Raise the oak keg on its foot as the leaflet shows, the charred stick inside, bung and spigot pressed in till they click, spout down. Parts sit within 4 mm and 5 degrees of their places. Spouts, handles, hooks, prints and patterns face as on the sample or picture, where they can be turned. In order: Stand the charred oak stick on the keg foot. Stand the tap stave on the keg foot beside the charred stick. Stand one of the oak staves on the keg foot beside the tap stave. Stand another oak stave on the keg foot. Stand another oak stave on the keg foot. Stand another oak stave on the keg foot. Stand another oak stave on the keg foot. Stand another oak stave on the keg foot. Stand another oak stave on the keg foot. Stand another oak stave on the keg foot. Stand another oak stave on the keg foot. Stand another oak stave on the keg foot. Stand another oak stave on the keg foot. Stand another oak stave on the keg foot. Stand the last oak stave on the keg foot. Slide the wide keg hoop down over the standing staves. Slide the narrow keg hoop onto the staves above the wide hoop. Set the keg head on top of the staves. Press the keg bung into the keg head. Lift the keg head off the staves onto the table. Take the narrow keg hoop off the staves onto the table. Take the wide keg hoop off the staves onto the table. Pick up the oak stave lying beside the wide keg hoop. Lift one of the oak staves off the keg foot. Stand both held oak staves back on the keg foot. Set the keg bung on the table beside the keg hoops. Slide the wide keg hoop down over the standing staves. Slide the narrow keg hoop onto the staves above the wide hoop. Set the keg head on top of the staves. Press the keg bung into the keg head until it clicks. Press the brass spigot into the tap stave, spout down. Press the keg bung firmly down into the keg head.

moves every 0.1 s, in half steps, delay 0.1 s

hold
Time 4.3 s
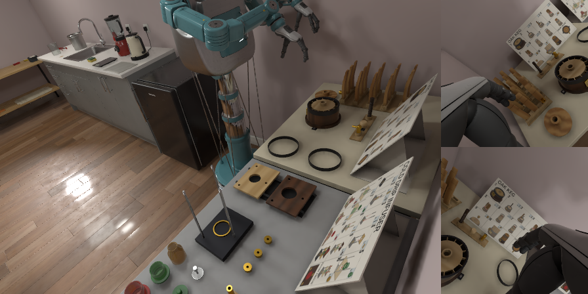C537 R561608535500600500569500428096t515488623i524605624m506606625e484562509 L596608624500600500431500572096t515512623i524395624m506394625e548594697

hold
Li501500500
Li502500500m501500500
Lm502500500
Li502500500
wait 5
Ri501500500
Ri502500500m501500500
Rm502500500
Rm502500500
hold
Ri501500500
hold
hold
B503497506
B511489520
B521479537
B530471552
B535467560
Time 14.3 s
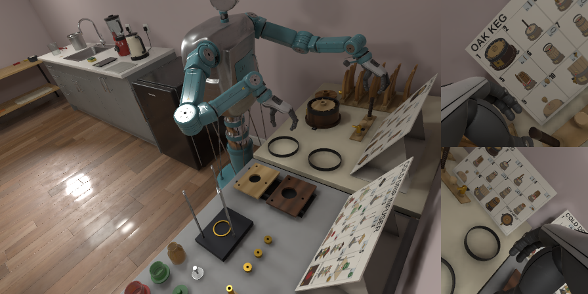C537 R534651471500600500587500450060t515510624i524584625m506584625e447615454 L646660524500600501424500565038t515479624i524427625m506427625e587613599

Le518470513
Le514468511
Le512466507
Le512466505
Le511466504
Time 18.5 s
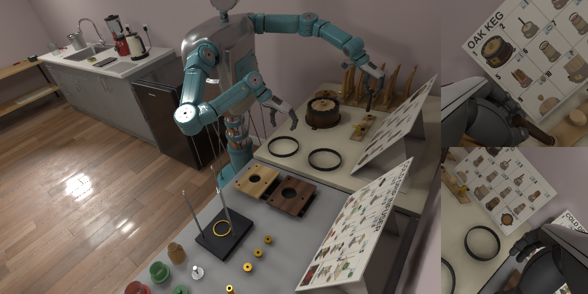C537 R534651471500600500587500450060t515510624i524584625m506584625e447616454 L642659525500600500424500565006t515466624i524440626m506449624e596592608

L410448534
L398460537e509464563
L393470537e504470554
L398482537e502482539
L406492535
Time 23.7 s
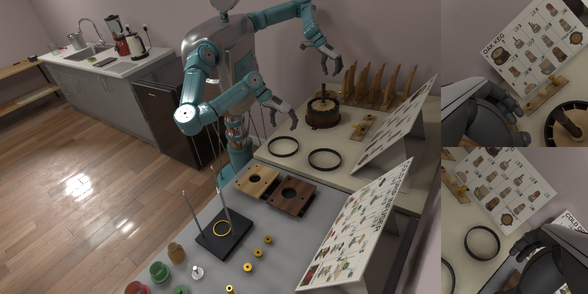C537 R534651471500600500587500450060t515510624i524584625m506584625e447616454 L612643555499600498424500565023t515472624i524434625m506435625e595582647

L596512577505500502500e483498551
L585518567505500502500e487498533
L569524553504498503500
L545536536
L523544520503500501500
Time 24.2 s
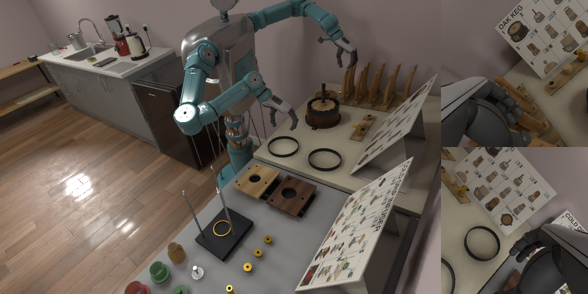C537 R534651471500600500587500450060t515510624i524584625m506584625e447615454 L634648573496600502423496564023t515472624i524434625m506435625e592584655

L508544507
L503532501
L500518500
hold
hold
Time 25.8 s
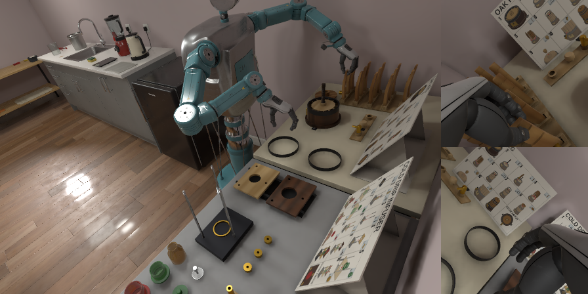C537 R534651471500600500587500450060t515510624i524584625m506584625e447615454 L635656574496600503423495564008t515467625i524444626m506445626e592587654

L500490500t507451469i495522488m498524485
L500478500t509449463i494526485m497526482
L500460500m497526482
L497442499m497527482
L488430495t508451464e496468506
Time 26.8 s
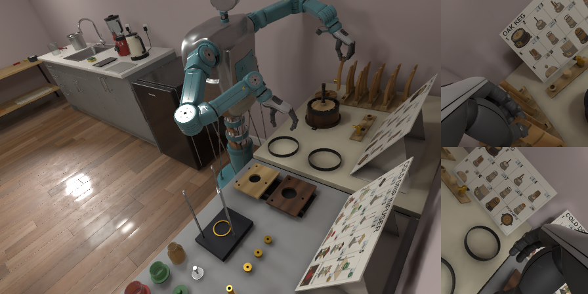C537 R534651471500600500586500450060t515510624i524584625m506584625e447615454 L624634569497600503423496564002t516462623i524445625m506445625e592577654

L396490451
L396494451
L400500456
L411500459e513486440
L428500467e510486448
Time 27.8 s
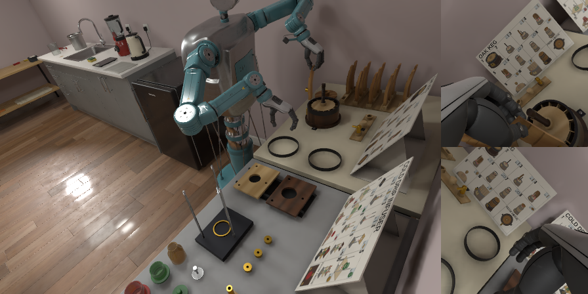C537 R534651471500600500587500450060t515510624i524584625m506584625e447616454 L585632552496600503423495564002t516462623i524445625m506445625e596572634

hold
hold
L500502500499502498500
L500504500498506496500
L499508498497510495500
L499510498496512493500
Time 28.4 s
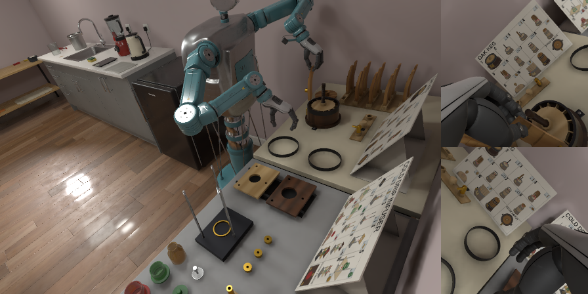C537 R534651471500600500587500450060t515510624i524584625m506584625e447616454 L586632552498600502425497566002t516462623i524445625m506445625e596573635

L499514498497510495500
L500516500
L500512500
L500508500t507451465
L502506499501500502500
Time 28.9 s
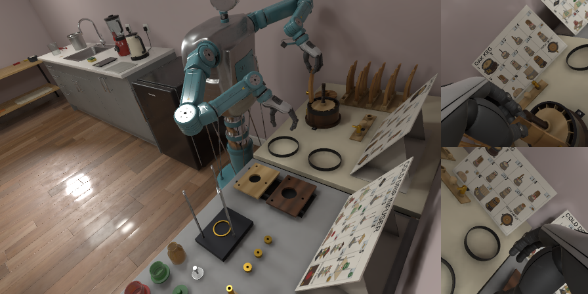C537 R534651471500600500587500450060t515510624i524584625m506584625e447616454 L585636551501600501429500570002t516462623i524445625m506445625e597576635

L502506499503500505500
L502506499
L500510500
L498516501499500498500
L498518501498500496500
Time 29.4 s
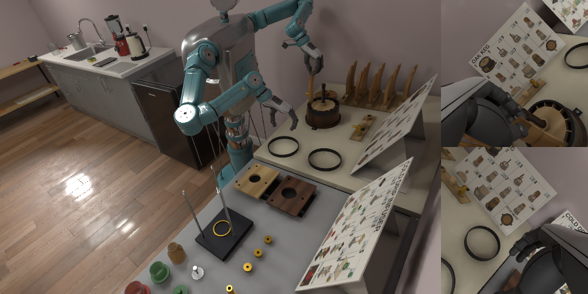C537 R534651471500600500587500450060t515510624i524584625m506584625e447616454 L586638551499600502429498570002t516462623i524445625m506445625e597577635

L498516501498500496500
L498512501
L498508501499500498500
hold
hold
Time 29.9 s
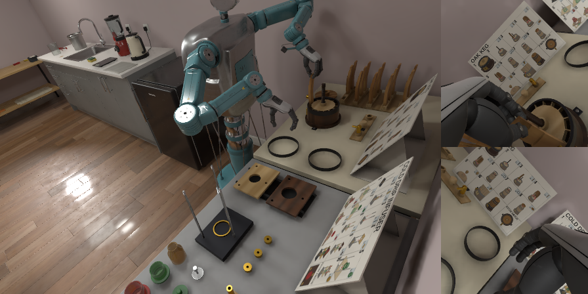C537 R534651471500600500587500450060t515510624i524584625m506584625e447616454 L585641551502600500429501570002t516462623i524445625m506445625e597579635

hold
Lt502472487i497514494m499515492
Lt500501500i500501500m500501500
Li500499500m501499500
L501500502t500501500i500498500m503498500
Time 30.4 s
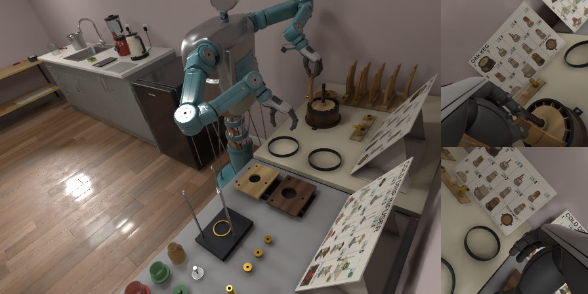C537 R534651471500600500587500450060t515510624i524584625m506584625e447616454 L585641551502600501429501570006t516465624i524444625m505445626e597579635

Lt500500499i500498499m501498499
L500500500t500501499i500497499m500498499
Lt500505500i500493500m500493500
Lt499505501
Lt499503501i500497501
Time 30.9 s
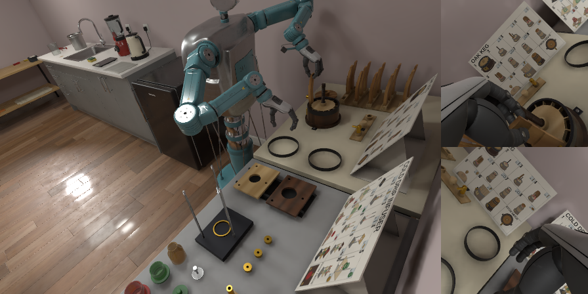C537 R534651471500600500587500450060t515510624i524584625m506584625e447616454 L585641551502600501429501570018t516470624i524436625m506437625e597579635

Lm500499500
hold
L500498500
L500494500
L500484500
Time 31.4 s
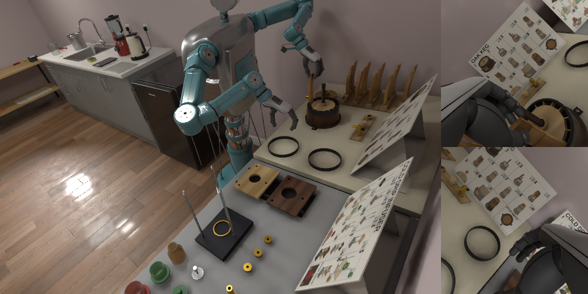C537 R534651471500600500587500450060t515510624i524584625m506584625e447616454 L585641551502600501429501570018t515470624i524437625m506437625e597579635

L505470502
L515454504e494470514
L538454506501498502500e493472526
L566470512e491484536
L591488517501496502500
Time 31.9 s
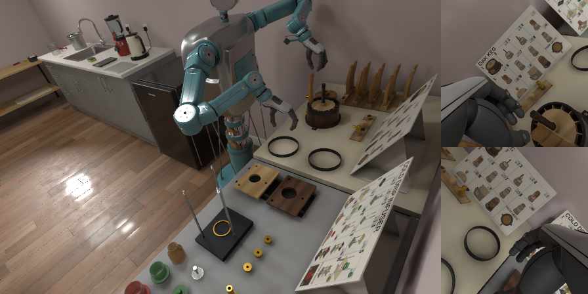C537 R534651471500600500587500450060t515510624i524584625m506584625e447615454 L593631553501600501428500570018t515470624i524437625m506437625e596573640

L608500520501496502500
L614510522501496502500
L615518521501496502500
L614526522501494502500
L611534521501494502500e504516494
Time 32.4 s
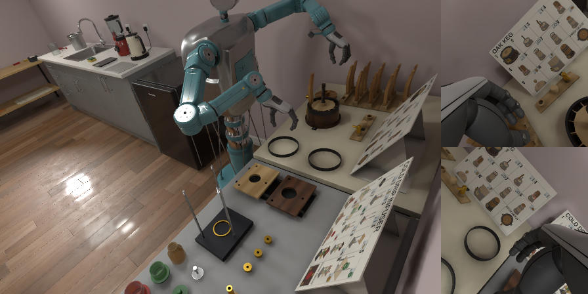C537 R534651471500600500587500450060t515510624i524584625m506584625e447615454 L623634558498600502426497567018t515470624i524437625m506437625e595577646

L604540520501496502500e505512487
L597546516
L581550515500496500500
L562552512
L539550507
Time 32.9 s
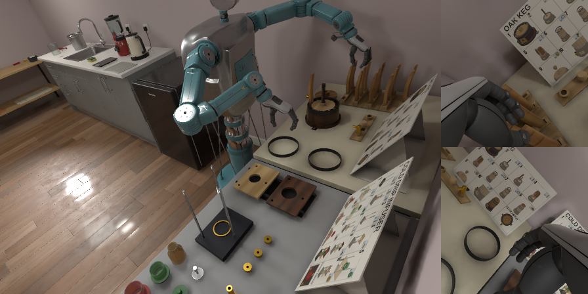C537 R534651471500600500587500450060t515510624i524584625m506584625e447615454 L646647563496600502424495564018t515470624i524437625m506437625e596583641

L519548502
L507540501
L501528502
L499516498
hold
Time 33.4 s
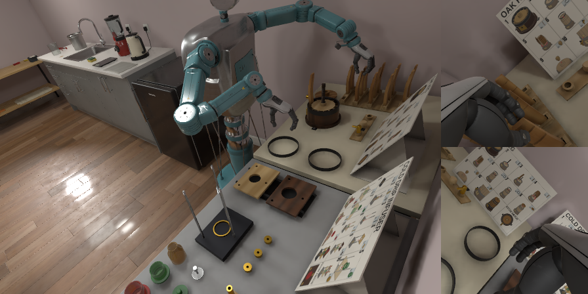C537 R534651471500600500587500450060t515510624i524584625m506584625e447615454 L649656563497600502423496564018t515470624i524437625m506437625e597588639

hold
hold
hold
L498500501t500499500i500501500m500501500
L498502501t500496500i500505500m500505500
L500504500
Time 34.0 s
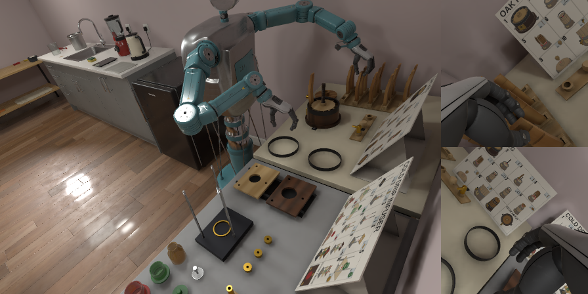C537 R534651471500600500587500450060t515510624i524584625m506584625e447615454 L648656563497600502423496564018t515470624i524437625m506437625e597588639

Lt500496500i500505500m500505500
Lt500496500i500505500m500505500
Lt500496500i500505500m500505500
L500498500t500501500i499505500m500503500
L500496500t501489496i498505498m500505497
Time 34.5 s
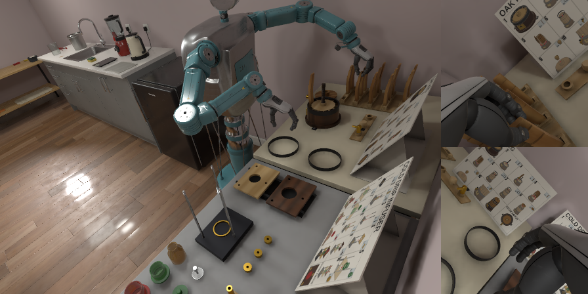C537 R534651471500600500587500450060t515510624i524584625m506584625e447615454 L648656563497600502423496564007t515466625i525444626m506444626e597588639

L500488500t504467484i496514493m499514491
L500476500t508451468i495523487m498523485
L500458500t509449463i494526485m497525483
L497440499i495527485e500468504
L487428491501496502500t509451464
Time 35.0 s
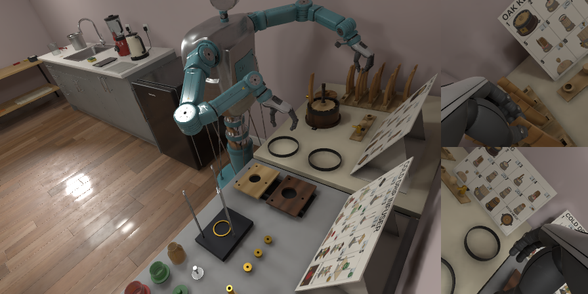C537 R534651471500600500587500450060t515510624i524584625m506584625e447615454 L648650563497600502424496564003t515463623i523445625m507445624e596584640

L473426482501494502500
L451436464500492500500t508451465i494528484m497526483
L433450451500488500500
L416468439500484500500e503472465
L406480433501482502500e503472452
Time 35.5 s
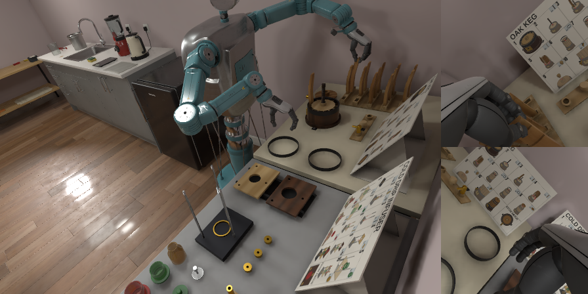C537 R534651471500600500587500450060t515510624i524584625m506584625e447616454 L637633554496600502419496558002t516462623i524445625m507445625e597576636

L402492428501482502500e502476437
L402496428500482500500
L401500431500482500500
L399500436501482502500
L396500453501482502500
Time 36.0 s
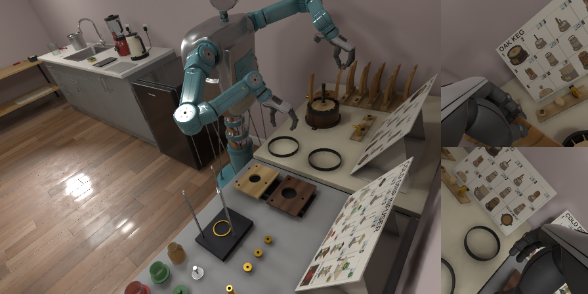C537 R534651471500600500587500450060t515510624i524584625m506584625e447615454 L610632536496600502410496544002t516462623i524445625m507445625e596572617

L395500476500482500500e486486436
L405500507500482500500e489480465
L419500531500484500500
L440500545501486502500
L460500546501490502500
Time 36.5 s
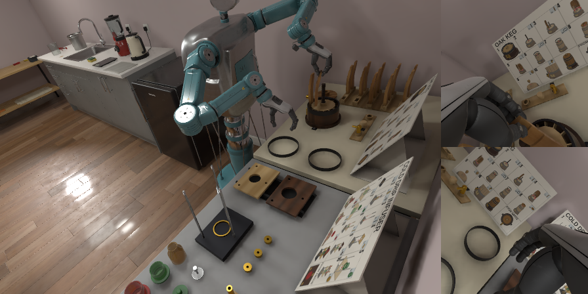C537 R534651471500600500587500450060t515510624i524584625m506584625e447616454 L585632537496600501404496528002t516462623i524445625m507445625e594569609

L478500536501492502500
L487500522
L495500512500498500500
hold
L500500500
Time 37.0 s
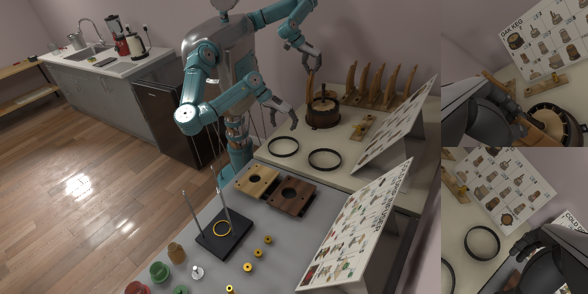C537 R534651471500600500587500450060t515510624i524584625m506584625e447616454 L581632543496600501403496524002t516462623i524445625m507445625e594568611

hold
hold
L501502502499500498500
L501504506497502495500
L504508512496502491500t508452466m497526482
L505510515495502489500
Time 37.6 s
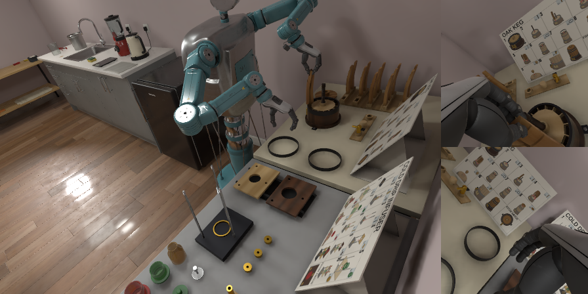C537 R534651471500600500587500450060t515510624i524584625m506584625e447616454 L581632543498600500403499525002t516462623i524445625m507445625e595569612

L504514513496502491500
L504514507
L504512503
L500510500
L500506500502500504500
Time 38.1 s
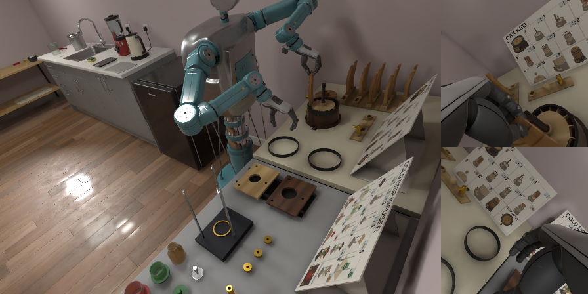C537 R534651471500600500587500450060t515510624i524584625m506584625e447616454 L583636546503600497404504526003t516462623i524445625m507445625e595571613

L502504499503500505500
L502506499
L500512500
L498516501499500498500e500502496
L497516499498500496500
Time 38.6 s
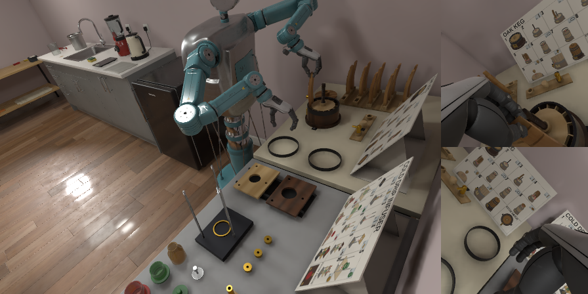C537 R534651471500600500587500450060t515510624i524584625m506584625e447616454 L583638546501600498403502526003t516462623i524445625m507445625e596572613

L497516499498500496500
L498514501
L498508501499500498500
hold
L500500500
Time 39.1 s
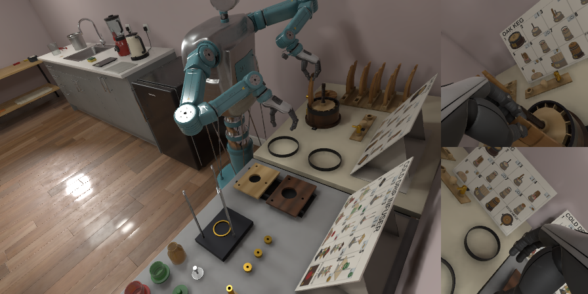C537 R534651471500600500587500450060t515510624i524584625m506584625e447616454 L582641546504600497404504526003t516462623i524445625m507445625e596573612

hold
Lt505461478i495521489m498521487
Lt501485495i498508497m499508496
Lt500501500i500499500m500499500
Lt500501500
Lt500501500i500498500m500498500
Lt500501500i500498500m500498500
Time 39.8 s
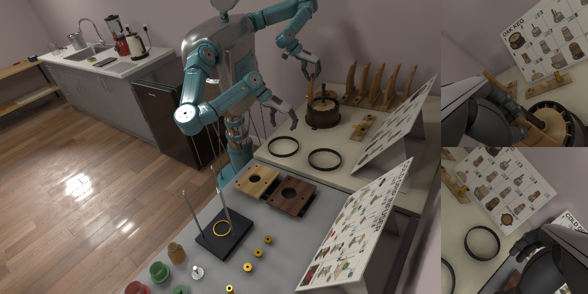C537 R534651471500600500587500450060t515510624i524584625m506584625e447616454 L582641546504600497404504526008t515465624i524443626m507443625e596573612

Lt500504500i500494500m500495500
Lt500505500i500494500m500494500
Li500496500m500496500
Lt500502501
hold
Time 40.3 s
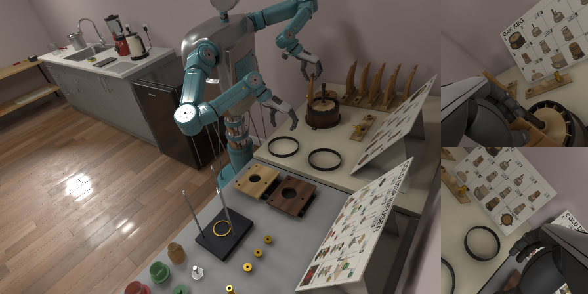C537 R534651471500600500587500450060t515510624i524584625m506584625e447616454 L582641546504600497404504526019t515470624i524437626m506437625e596573612

L500498500
L500496500
L500488500
L503478501
L510462502500502500500
L525450501501504502500
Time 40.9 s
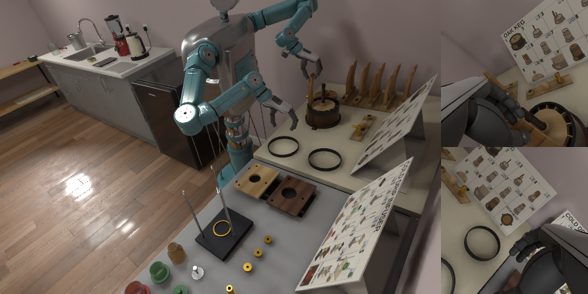C537 R534651471500600500587500450060t515510624i524584625m506584625e447616454 L583638546504600497404504526018t515470625i524437626m506437625e595571614

L555460504501508502500
L584478507501514502500e503492565
L606494510502516504500e502500568
L616500509502518504500
L621506509503518501500
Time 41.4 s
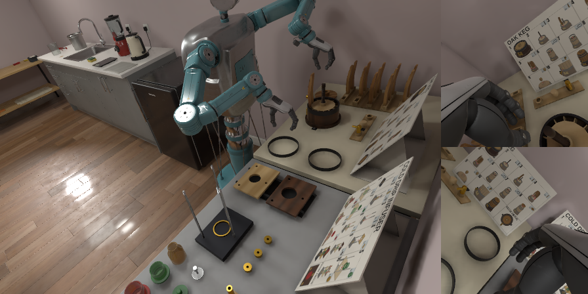C537 R534651471500600500587500450060t515510624i524584625m506584625e447615454 L605631547500600498407501538018t515470625i524437626m506437625e596569629

L620512512503520501500
L619518510502520504500
L616524509501518502500e503520505
L614532510501518502500e505524488
L612538509503518501500e506532477
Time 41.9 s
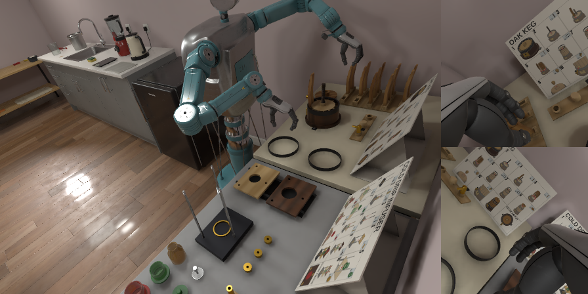C537 R534651471500600500587500450060t515510624i524584625m506584625e447615454 L634635550498600500414498552018t515470625i524437626m506437625e597575633

L608544507503516501500e505534464
L598544505501516502500
L578548504501512502500
L555550502502510499500
L529550499
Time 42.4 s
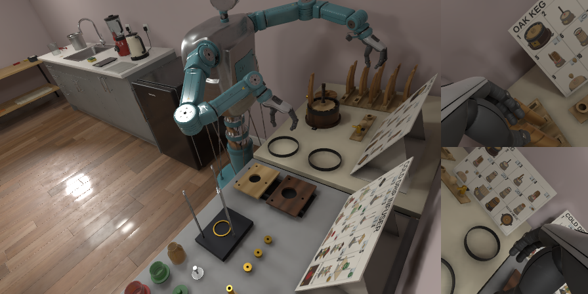C537 R534651471500600500587500450060t515510624i524584625m506584625e447615454 L660648552496600503423495563018t515470625i524437626m506437625e598586622

L513548498
L504536500
L500522500
L499512498
L499504498
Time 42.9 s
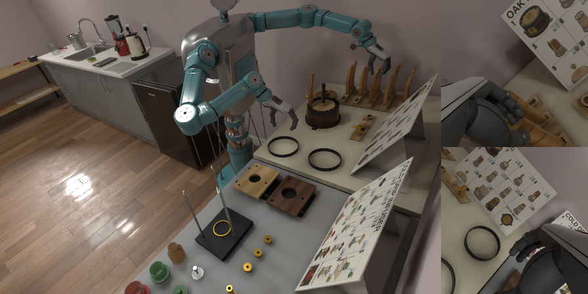C537 R534651471500600500587500450060t515510624i524584625m506584625e447615454 L661656552497600503423496564018t515470625i524437626m506437625e597591619

hold
hold
L500502500t500496500i500503500m500503500
Lt500494500i500506500m500505500
L498504501t500494500m500505500
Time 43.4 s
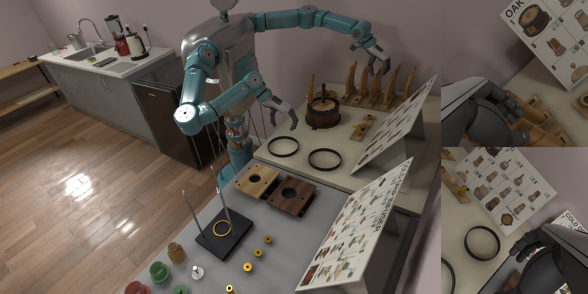C537 R534651471500600500587500450060t515510624i524584625m506584625e447615454 L661656552497600503423496564013t515467625i524439626m506439625e597591619

Lt500494500i500506500m500505500
Lt500495500i500506500m500505500
Lt500498499i500502499m500501499
L500500500t502477490i497511495m499510494
L500498500t506457475i495520489m498519488
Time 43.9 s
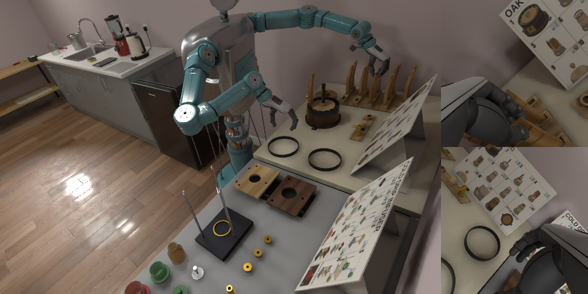C537 R534651471500600500587500450060t515510624i524584625m506584625e447615454 L661656552497600503423496564005t515464625i524444625m507443625e597591619

L500488500t509448461i494527484m498526483
L499476498t509450462
L499456498t510450463i495528484
L497438499m498526483
L487426495501496502500e501454511
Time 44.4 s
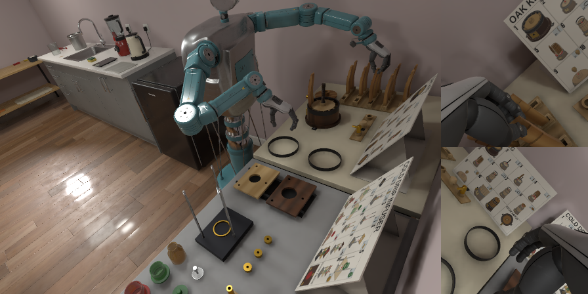C537 R534651471500600500587500450060t515510624i524584625m506584625e447615454 L661648552497600503423496564003t515461623i523444625m506443625e598587621

L470426488501490502500e497446517
L445438478500482500500
L421452470500474500500
L402468464500468500500
L393480459501464502500
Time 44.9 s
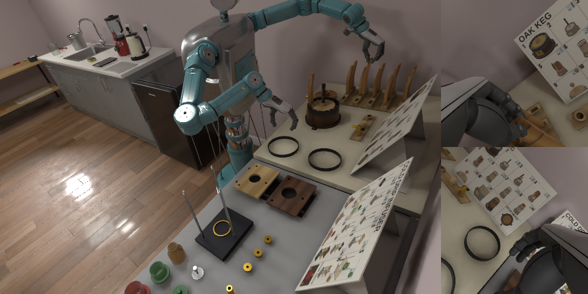C537 R534651471500600500587500450060t515510624i524584625m506584625e447615454 L645633546497600502413496549003t515461623i523444625m506443625e597574624

L387490458501464502500e492464466
L385496457498464501500
L385500457498462501500
L385500457501462502500
L385500461501462502500
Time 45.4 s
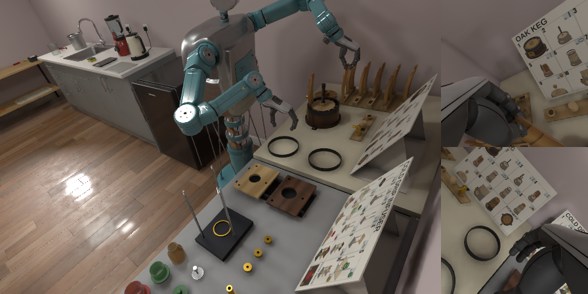C537 R534651471500600500587500450060t515510624i524584625m506584625e447616454 L614632535496600501402496517003t515461623i523444625m506443625e594568611

L387500469501462502500e473484424
L394500488500464500500
L404500505500468500500
L424500518499474503500
L443500524501480502500
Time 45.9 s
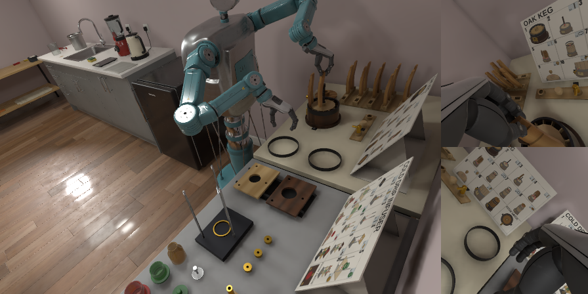C537 R534651471500600500587500450060t515510624i524584625m506584625e447616454 L588632533496600499401496487003t515461623i523444625m506443625e589565596

L464500522501486502500
L478500515500492500500
L490500507
hold
L500500500501500502500
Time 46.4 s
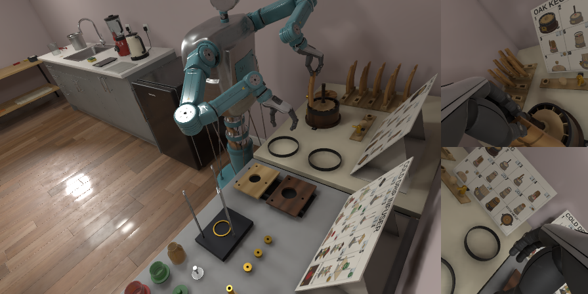C537 R534651471500600500587500450060t515510624i524584625m506584625e447616454 L582631536496600499402496480003t515461623i523444625m506443625e589565596

hold
L501502502
L499506507500498496500t509451464i494529484
L500512513501498493500e496494497
L500516513501500493500e498500496
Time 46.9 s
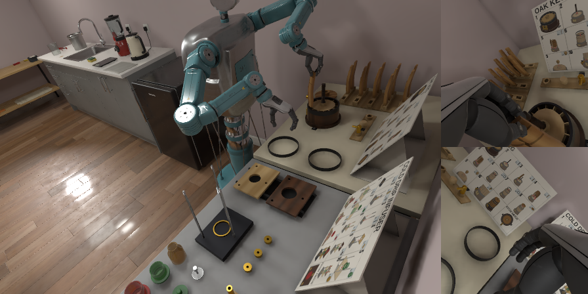C537 R534651471500600500587500450060t515510624i524584625m506584625e447616454 L582633538498600499402498479003t515461623i524444625m506443625e588565596

L499518512500500496500e501508497
L500516509e503508501
L500512504
L502506499500500504500
L502504499498500505500
